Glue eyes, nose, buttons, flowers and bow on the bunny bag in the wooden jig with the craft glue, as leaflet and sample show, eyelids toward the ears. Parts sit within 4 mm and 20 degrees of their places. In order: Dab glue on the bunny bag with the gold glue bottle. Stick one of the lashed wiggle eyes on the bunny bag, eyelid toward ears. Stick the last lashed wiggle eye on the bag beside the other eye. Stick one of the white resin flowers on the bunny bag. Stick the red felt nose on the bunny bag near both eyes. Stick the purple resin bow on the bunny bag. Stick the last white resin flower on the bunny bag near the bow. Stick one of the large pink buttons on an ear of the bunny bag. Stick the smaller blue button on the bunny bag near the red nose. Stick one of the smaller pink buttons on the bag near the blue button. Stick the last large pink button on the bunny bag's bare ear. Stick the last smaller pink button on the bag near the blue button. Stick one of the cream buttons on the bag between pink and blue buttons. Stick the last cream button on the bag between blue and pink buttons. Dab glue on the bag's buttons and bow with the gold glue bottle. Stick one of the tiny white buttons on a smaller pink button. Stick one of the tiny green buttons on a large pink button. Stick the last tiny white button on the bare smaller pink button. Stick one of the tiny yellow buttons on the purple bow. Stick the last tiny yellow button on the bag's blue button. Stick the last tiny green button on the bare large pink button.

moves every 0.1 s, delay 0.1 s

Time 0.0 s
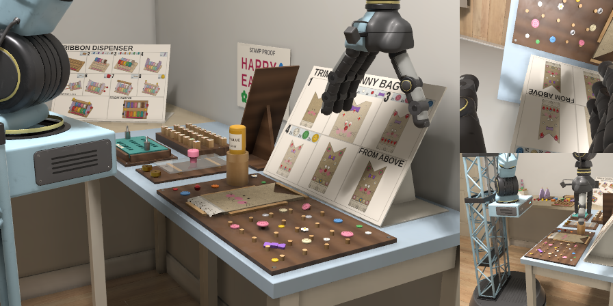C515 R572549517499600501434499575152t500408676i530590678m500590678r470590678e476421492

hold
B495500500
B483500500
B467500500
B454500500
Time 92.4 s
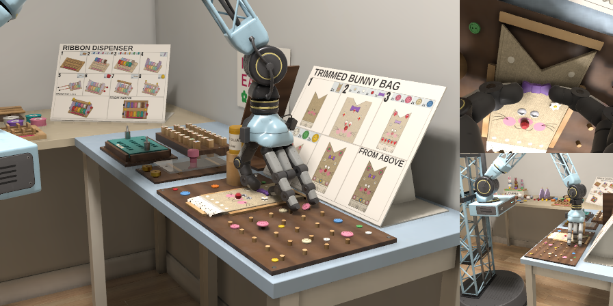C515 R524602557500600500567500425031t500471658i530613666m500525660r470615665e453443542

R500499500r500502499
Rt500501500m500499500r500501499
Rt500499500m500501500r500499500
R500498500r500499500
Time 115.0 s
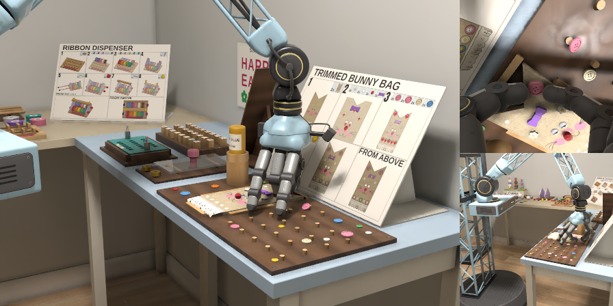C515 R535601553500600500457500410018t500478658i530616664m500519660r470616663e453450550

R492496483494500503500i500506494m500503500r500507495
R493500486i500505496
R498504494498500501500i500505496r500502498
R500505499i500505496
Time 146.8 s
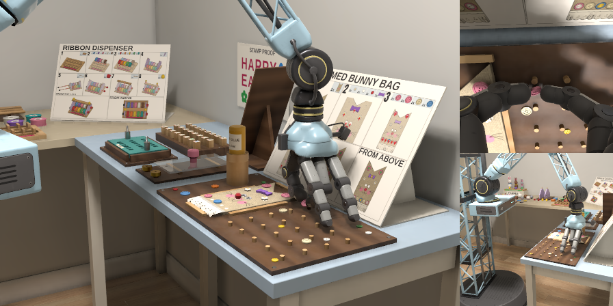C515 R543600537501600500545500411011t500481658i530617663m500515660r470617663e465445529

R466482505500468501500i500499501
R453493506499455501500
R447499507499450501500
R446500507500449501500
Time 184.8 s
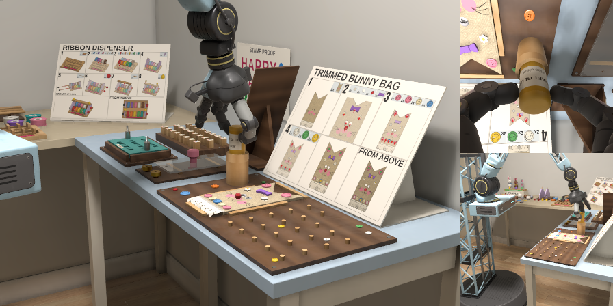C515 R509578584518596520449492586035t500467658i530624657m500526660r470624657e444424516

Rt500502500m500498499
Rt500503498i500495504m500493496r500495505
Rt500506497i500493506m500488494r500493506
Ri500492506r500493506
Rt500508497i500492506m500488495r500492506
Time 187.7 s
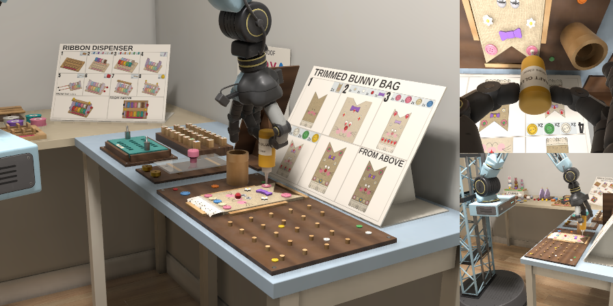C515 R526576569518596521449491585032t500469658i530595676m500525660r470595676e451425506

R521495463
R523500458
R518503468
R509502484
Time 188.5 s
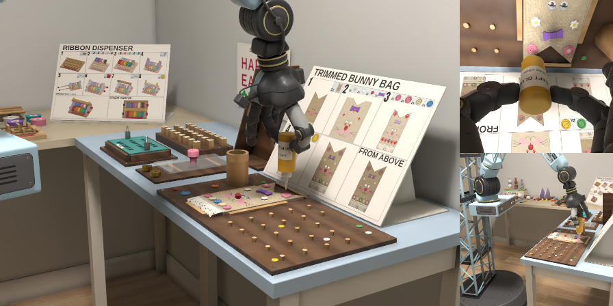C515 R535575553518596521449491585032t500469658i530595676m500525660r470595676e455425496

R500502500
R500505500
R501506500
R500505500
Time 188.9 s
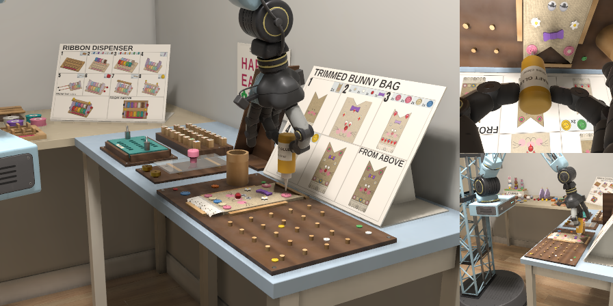C515 R535576553518596521449491585032t500469658i530595676m500525660r470595676e456426496

R500499500
R498493500
R489489504
R478490509
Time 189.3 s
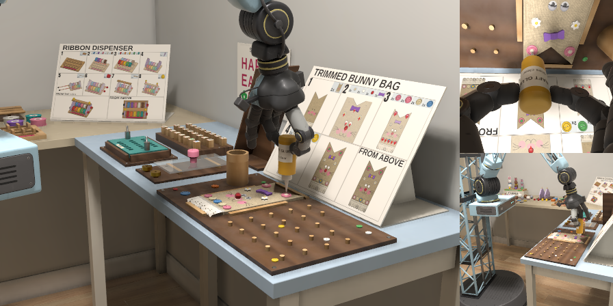C515 R535575553518596521449491586032t500469658i530595676m500525660r470595676e454424496

R472496512
R474502510
R484505506
R494505502
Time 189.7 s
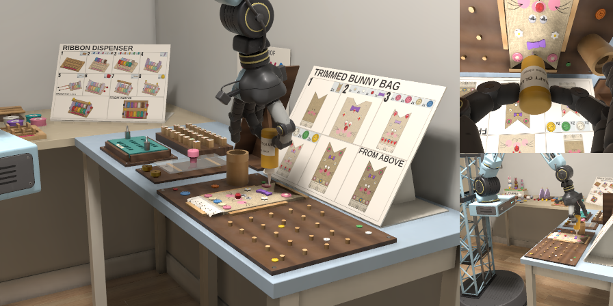C515 R524574557518596521449491586032t500469658i530595676m500525660r470595676e449422499

R499506500
R500505500
R500499500
R498493498
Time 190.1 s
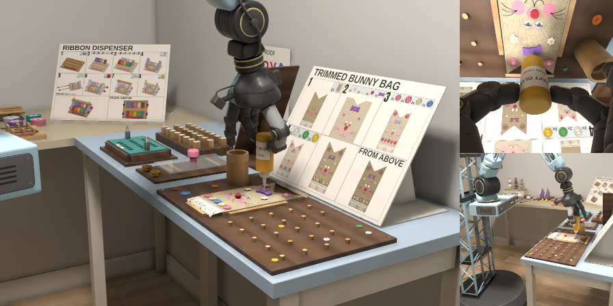C515 R524577557518596521449491586032t500469658i530595676m500525660r470595676e450422499

R490491488
R479493475
R467496461
R460498453
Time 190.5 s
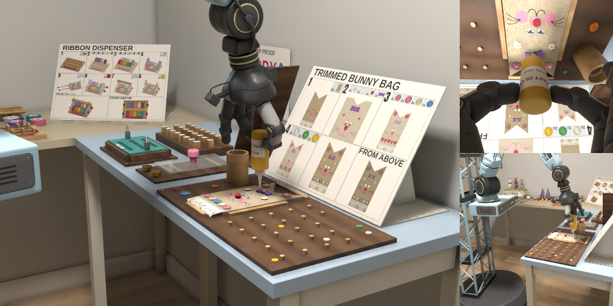C515 R518574550518596521449491586032t500469658i530595676m500525660r470595676e443418493

R463501457
R471504467
R484507482
R495507494
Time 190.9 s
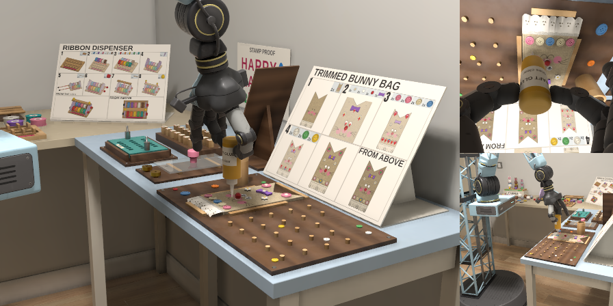C515 R504575534519596521449491586032t500469658i530595676m500525660r470595676e435414484

R500507500
R501505500
R500498500
R498493503
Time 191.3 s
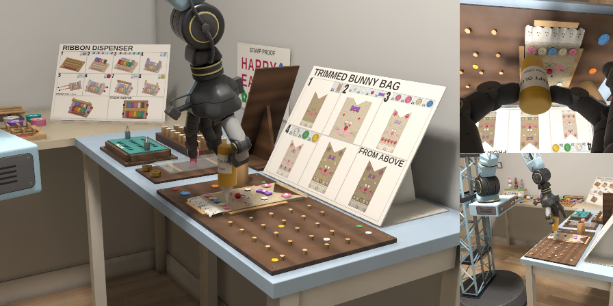C515 R504577533518596521449491586032t500469658i530595676m500525660r470595676e437414485

R490493517
R482496531
R485501527e497500513
R494504511
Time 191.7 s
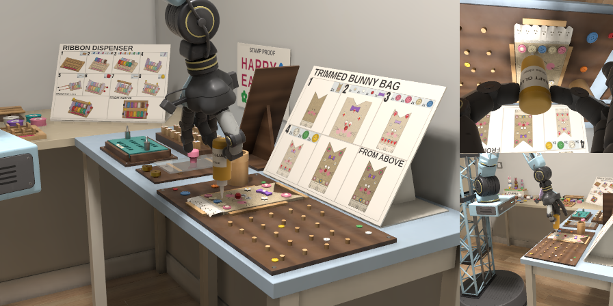C515 R499575542518596521449492586032t500469658i530595676m500525660r470595676e434413490

R500506500
R500505500
R500499500
R500493501
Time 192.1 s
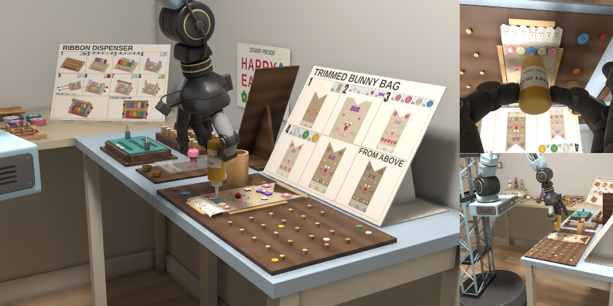C515 R498577543518596520449492586032t500469658i530595676m500525660r470595676e435414490

R491492516e493497503
R482496532e495499510
R484501527
R493504512
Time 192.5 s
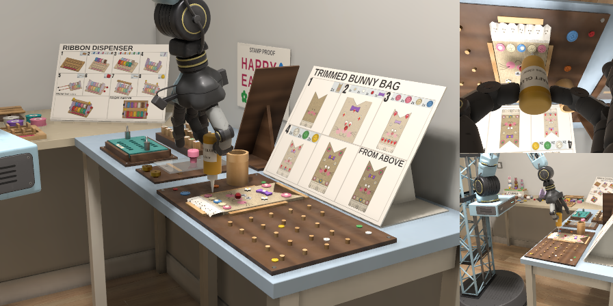C515 R494575551518596520449492586032t500469658i530595676m500525660r470595676e433413493

R499506501
R500506500
R500500500
R500493500
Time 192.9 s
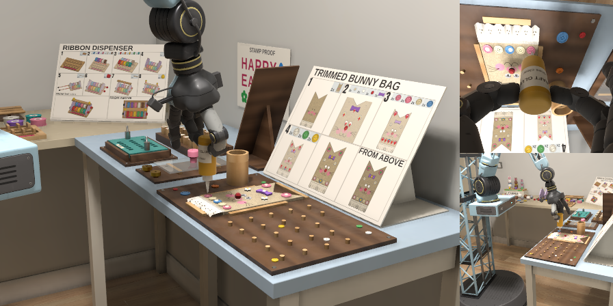C515 R493577552518596520449492586032t500469658i530595676m500525660r470595676e434414494

R503491507
R505494515
R505498513
hold
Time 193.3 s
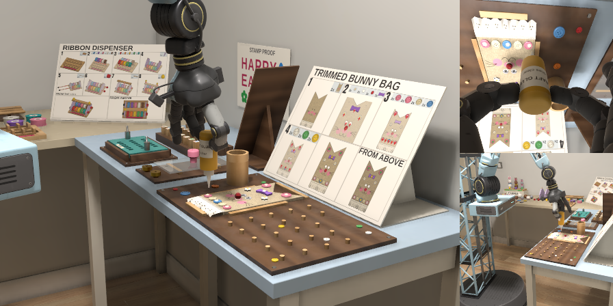C515 R494575556518596520449492586032t500469658i530595676m500525660r470595676e434414495

hold
hold
R504492507
R508482514
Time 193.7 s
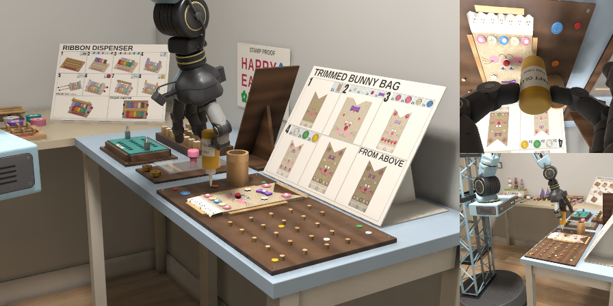C515 R495574557518596520449492586032t500469658i530595676m500525660r470595676e434414495

R512472522
R514467527
R517467531
R519472534
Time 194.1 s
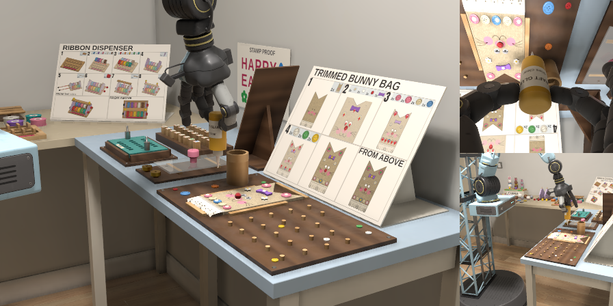C515 R500562566518596520449492586032t500469658i530595676m500525660r470595676e431413496

R521483537
R521496538
R515518528
R507534515
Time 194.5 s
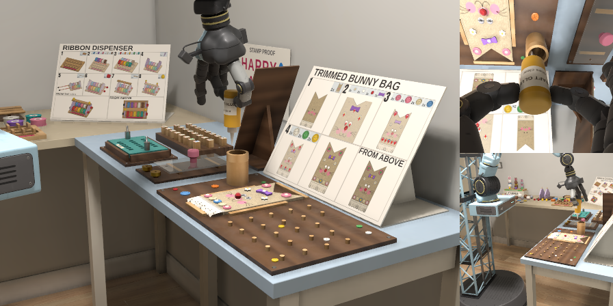C515 R508557582518596520449492586032t500469658i530595676m500525660r470595676e438417503

R501536504m500489496r500499500
R499527500
R499514499
hold
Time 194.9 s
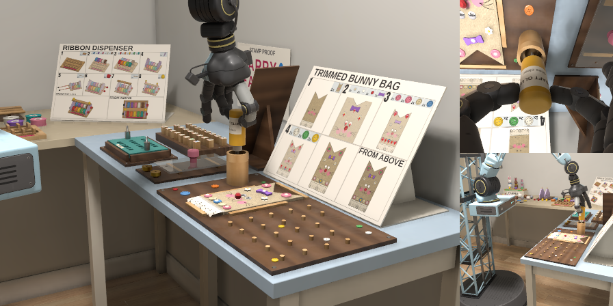C515 R509570584518596520449492586032t500469658i530595676m500525660r470594676e445422508

hold
hold
R500500499
R500501499
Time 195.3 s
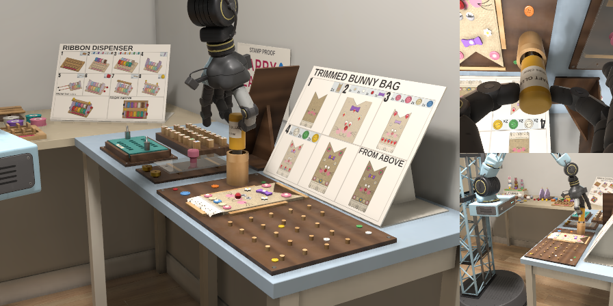C515 R509571584518596520449492586032t500469658i530595676m500525660r470594676e444422508

R501502498
R501503499
R500504499
R500505500
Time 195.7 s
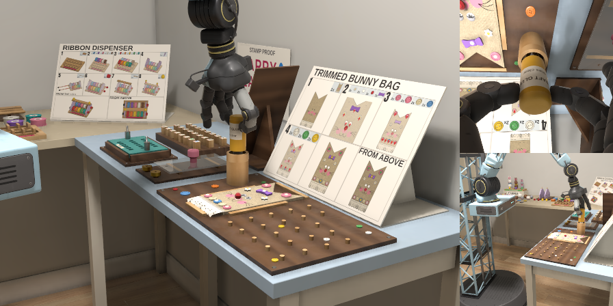C515 R509572583518596520449492586032t500469658i530595676m500525660r470594676e445422508

R500505500
R500505500
R499505500
R500505500
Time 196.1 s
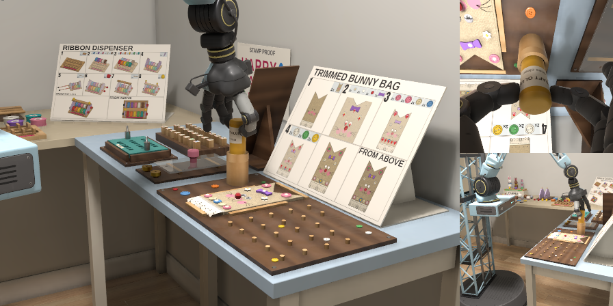C515 R509575583518596520449492586032t500469658i530595676m500525660r470594676e446423510

R500505500
R500504499
R500504499
R500505500
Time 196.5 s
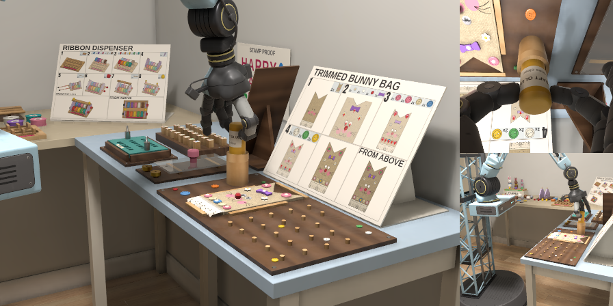C515 R509577583518596520449492586032t500469658i530595676m500525660r470594676e447424510

R500505500
R500503500
hold
hold
hold
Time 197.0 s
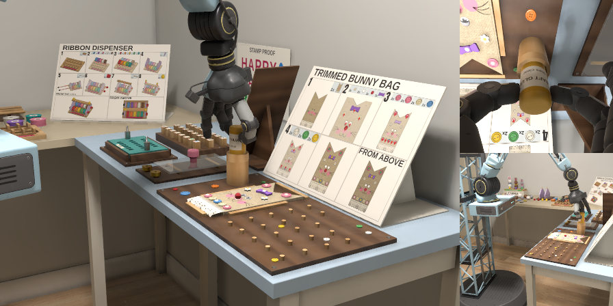C515 R509578583518596520449492586034t500469657i530595676m500526660r470594676e448424511

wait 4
Rt500505498m500492497
R500501500t500502499m500497499
Rt500499500m500500501
R500500500m500501500
R500496500t500499500
R500491500t500499500m500501500
R500484500t500496500i500504498m500504499r500504498
R500479500t500493502i500513493m500509499r500513494
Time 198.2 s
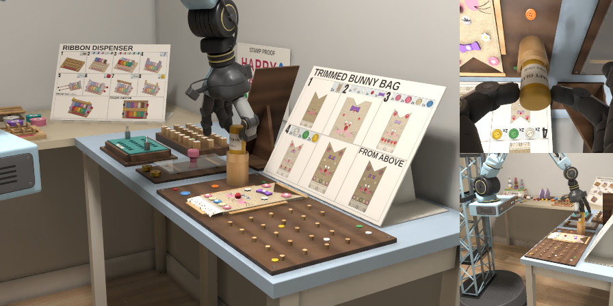C515 R509575583518596520449492586037t500467657i530595676m500528660r470595676e446423510

R501477500t500494502i500517491r500520489
R500479499t500498500i500516490m500505500r500517490
R500488500i500515489m500501500r500515490
R500496500i500512491r500511492
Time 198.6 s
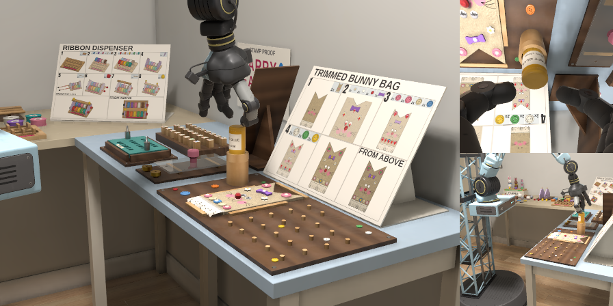C515 R509566583519596520449492586049t500463658i530614665m500535660r470615664e442420506

Ri500510492r500509493
R500500500
R500499497t500501500m500498501r500503497
R502500485t500505500m500494500
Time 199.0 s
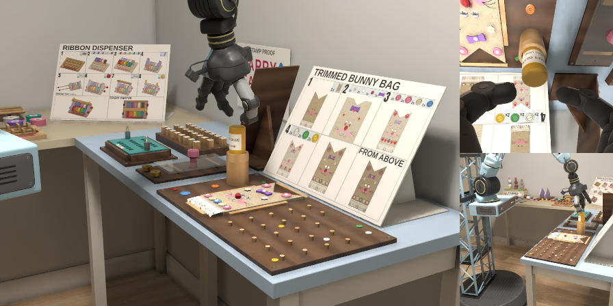C515 R509566583518596520449492586048t500463658i530624658m500535660r470624658e442420506

R504500469t500508500m500491500
R506500454t500511500m500489500
R507500446t500510500m500489500
R511503443499499501500t500511500m500490500e498495473
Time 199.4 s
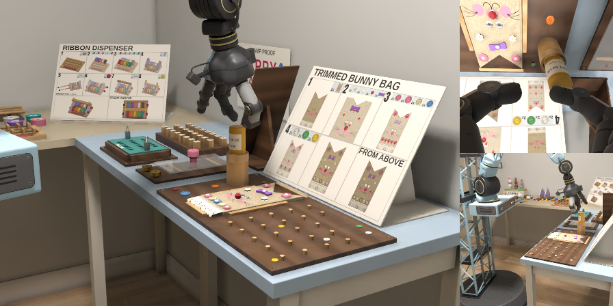C515 R512567566519596520449492586027t500473658i530624657m500523660r470624657e441417496

R517506445499497501500t500508500m500495500e504499476
R525511449498494502500t500497499m500499499e518506477
R533516454496492503500t500499498i500498502m500495498r500497503e529513477
R539519460495490504500t500499499i500500499m500498500r500501500e537519480
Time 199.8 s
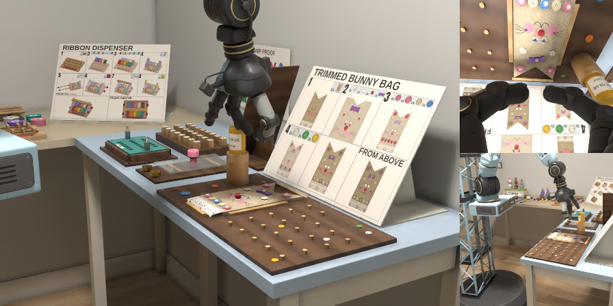C515 R521571544514597519442492581019t500476658i530624657m500518659r470624657e447419485

R541522464495489504500t500504500
R542522465495489503500t500501500i500501499m500499500r500500499
R543522465494489502500t500504499i500497503m500494498r500497502
R542522466494488502500t500502500i500501500m500501500r500501499
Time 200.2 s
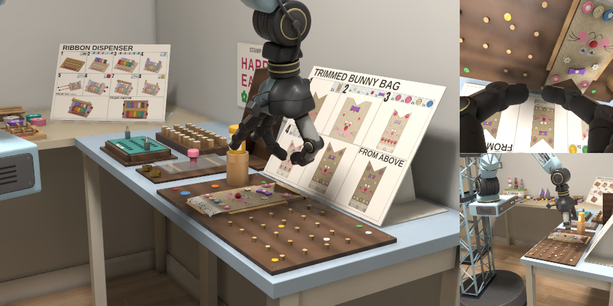C515 R539580529506599514430494571013t500479657i530624657m500515659r470621661e464430478

R542522467494488502500t500502500i500500501m500498500
R542522466494488501500t500501501i500502498m500503502r500505496
R542522467494488501500m500502501r500505496
R541523467494489501500
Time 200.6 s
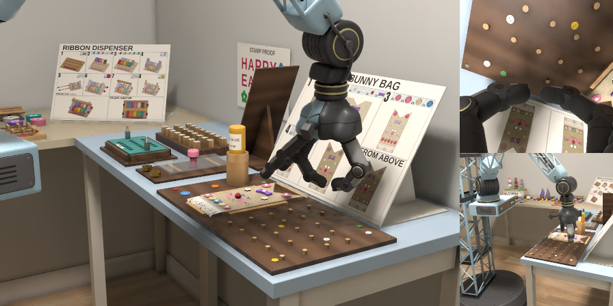C515 R556589515501600507418497557012t500480658i530624657m500515660r470623659e479443472

R540524468494490501500
R528526477495492500500
R515525488497495499500r500502498
R506516497
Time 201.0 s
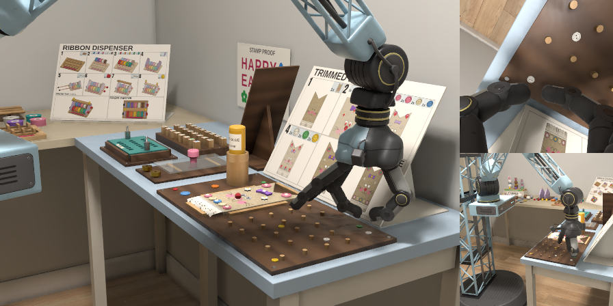C515 R568600504499600501412498547013t500480658i530625657m500516660r470623659e489455470

hold
R499500500
hold
hold
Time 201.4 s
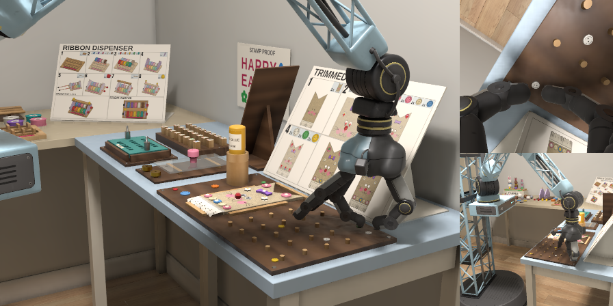C515 R569601504500600501412500547013t500480658i530625657m500516660r470623659e489456471

Rr500503497
R500501500
R500505501
R500507501
R500507501
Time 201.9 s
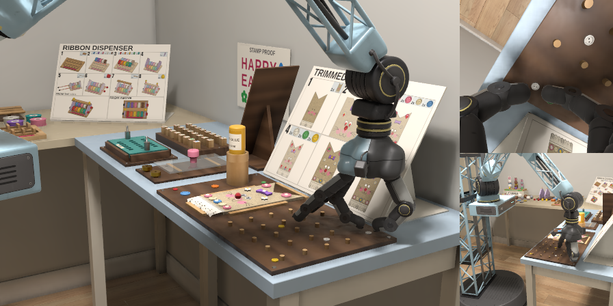C515 R569603504500600500412500547013t500480658i530625657m500516660r470622659e490456471

R500506500
R500504500
R500502500
hold
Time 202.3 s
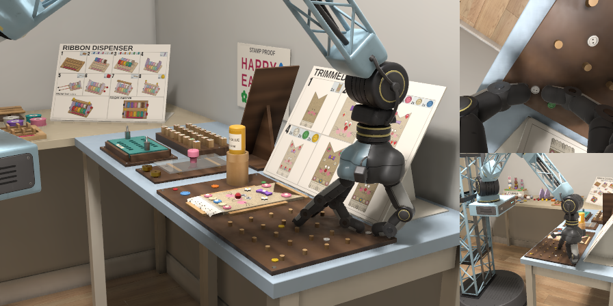C515 R569604504500600500412500547013t500481658i530625657m500516660r470622659e491457471

hold
Rt500503500m500497500r500502498
Rt500505500m500495500
hold
Rt500504500m500496500
R500501500t500500501m500499500
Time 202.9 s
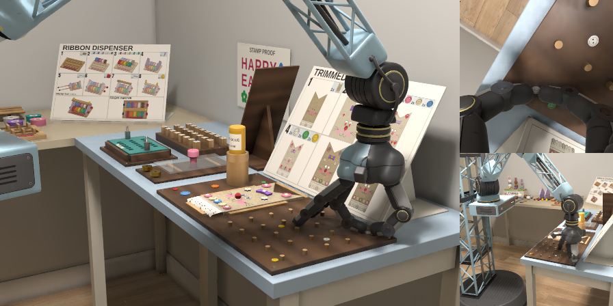C515 R569604504500600501412500547005t500485658i530625657m500513660r470622660e491457471

Rt500500499i500498502r500502499
Ri500495505r500500499
Ri500494505m500498499r500499501
Ri500495504r500495504
Rt500501500i500497502r500494505
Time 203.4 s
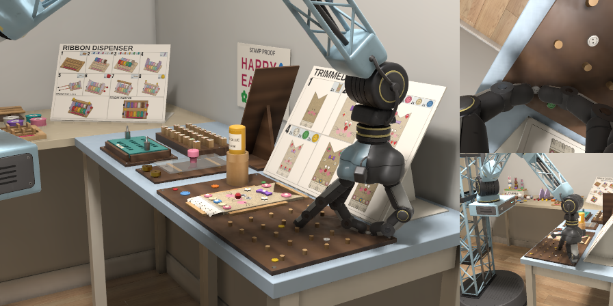C515 R569605504500600501412500547005t500484657i530621660m500512659r470622659e491457471

Ri500495504r500496503
R500499500i500495504r500496503
R500495500
R497486501499500499500
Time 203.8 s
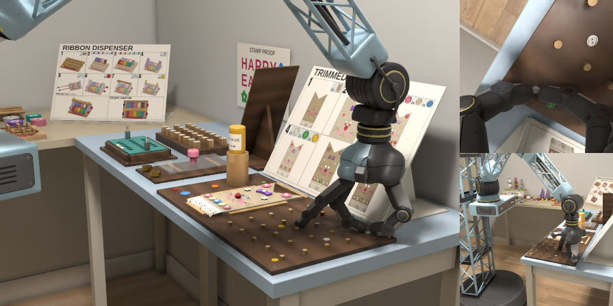C515 R569604504499600501412499547005t500484658i530618662m500512659r470618662e490457471

R492475503
R478475509500499500500i500499501r500498501
R462485516500498501500
R451495522500497501500
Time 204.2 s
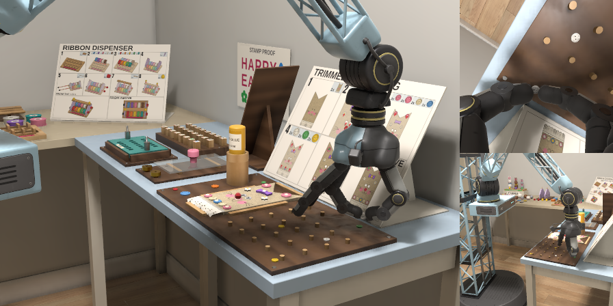C515 R563596507500600500411500546005t500484658i530616664m500512659r470615664e483448472

R448498525500497501500
R447499524501497501500
R447500523501497502500
R447500523501497502500
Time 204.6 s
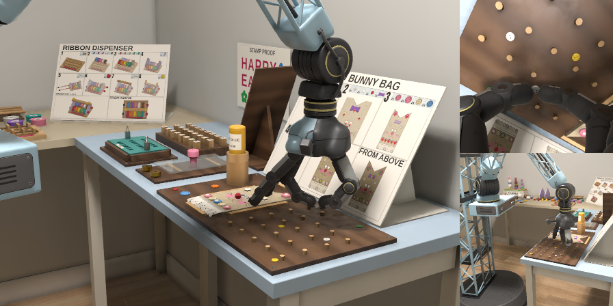C515 R541595517499600501409499542005t500484658i530615665m500512659r470615665e475439478

R447499523500497502500
R447499523500497501500
R447499523501496501500
R451501521501497502500
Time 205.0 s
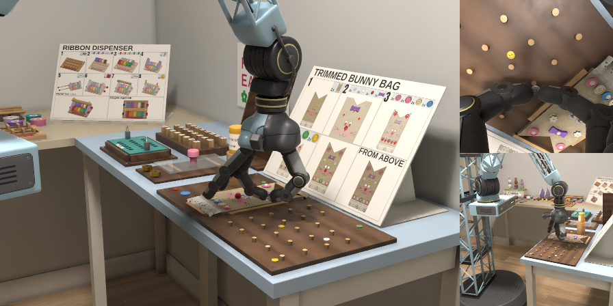C515 R519595526499600501408498538005t500484658i530615665m500512659r470615665e466431484

R459504518500498502500
R472508513500498502500
R487512506
R498511500
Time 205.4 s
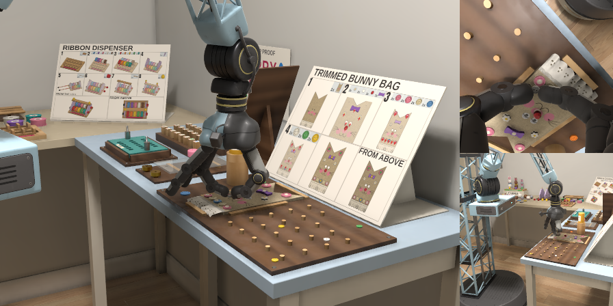C515 R503597533497600501406497535005t500484658i530615665m500512660r470615665e464430489

hold
R500501500
hold
hold
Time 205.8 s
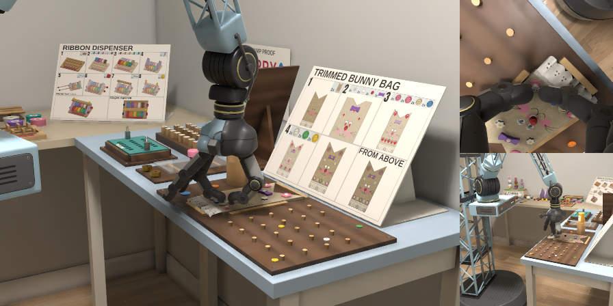C515 R503600533496600501406496535005t500484658i530615665m500512660r470615665e465431489

R500501499
R500502498
R501503499
R501503500
